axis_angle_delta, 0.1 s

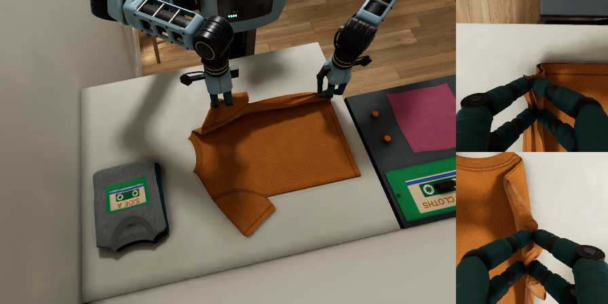R 470 -162 135, 1 0 -100, -100 0 -1, 0, tips 19 -7 131, 19 8 131, -19 2 131, -19 -14 130. L 469 183 59, 0 0 -100, 100 0 0, 0, tips 19 7 131, 19 -8 132, -19 -2 131, -19 13 130. Base. Camera 867 -202 754, -35 4 -93, 21 98 -4

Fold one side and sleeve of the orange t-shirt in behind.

right position: -1.6 0.0 -0.8; rotation: 0.07 1.00 0.07 0.4; thumb: 0.0 2.9 -2.0; index: 0.0 -4.1 -3.5; middle: 0.0 -3.8 -3.6; ring: 0.0 4.0 -3.1
left position: -0.8 0.0 -0.7; rotation: 0.05 1.00 -0.01 0.2; thumb: 0.0 -2.9 -1.9; index: 0.0 4.2 -3.6; middle: 0.0 3.8 -3.4; ring: 0.0 -4.0 -3.0
